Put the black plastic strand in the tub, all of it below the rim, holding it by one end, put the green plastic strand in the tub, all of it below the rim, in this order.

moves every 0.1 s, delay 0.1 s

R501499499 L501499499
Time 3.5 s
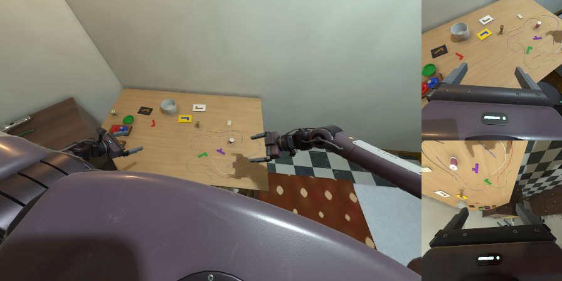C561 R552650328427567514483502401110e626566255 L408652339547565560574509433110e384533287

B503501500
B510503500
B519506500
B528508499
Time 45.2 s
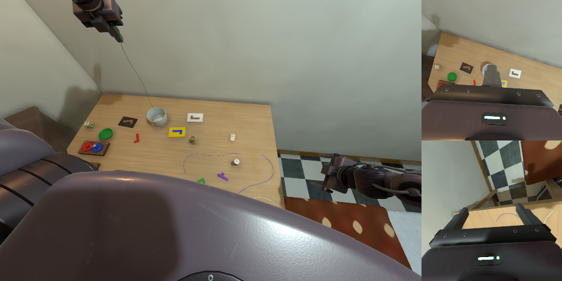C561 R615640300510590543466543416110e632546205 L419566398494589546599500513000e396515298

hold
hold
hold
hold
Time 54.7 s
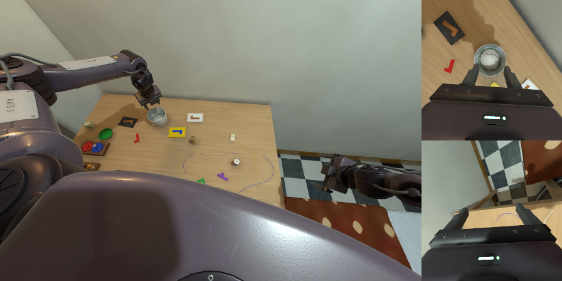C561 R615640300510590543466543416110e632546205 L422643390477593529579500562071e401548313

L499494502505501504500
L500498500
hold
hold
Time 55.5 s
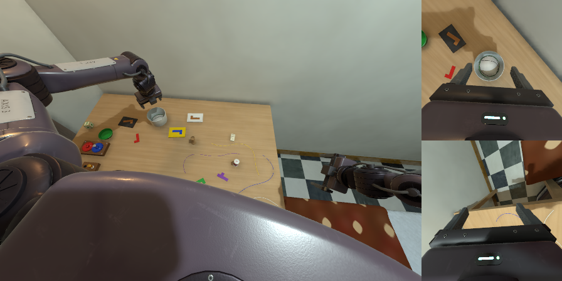C561 R615640300510590543466543416110e632546205 L422641391472589535579500561088e400547312

hold
hold
hold
hold
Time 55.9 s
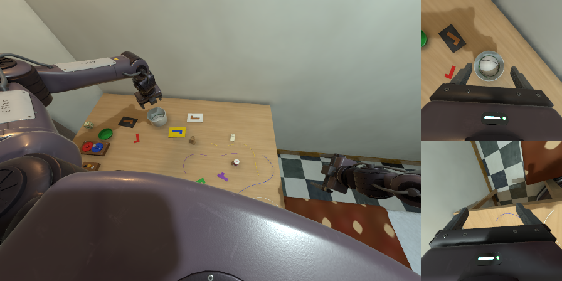C561 R615640300510590543466543416110e632546205 L422641391473589535579500561088e400547312

done
